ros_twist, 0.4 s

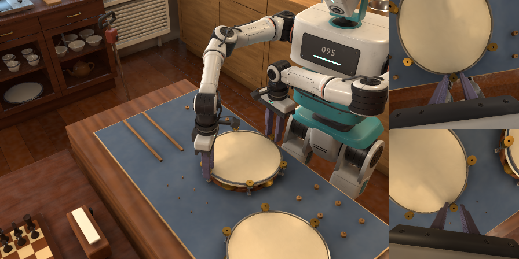R 603 -107 72, 0 0 -100, 85 52 0, 35. L 321 -61 74, 0 0 -100, -19 -98 0, 36. Base. Camera 1224 536 953, -52 -58 -62, -72 69 -5

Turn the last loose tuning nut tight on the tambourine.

right_twist: {linear: {x: -0.002, y: -0.001, z: 0.007}, angular: {x: 0.00, y: 0.00, z: 0.04}}
right_gripper: {position: 0.044}
left_twist: {linear: {x: 0.001, y: 0.000, z: 0.005}, angular: {x: 0.00, y: 0.00, z: 0.04}}
left_gripper: {position: 0.044}
cmd_vel: {linear: {x: 0.000, y: 0.000}, angular: {z: 0.000}}
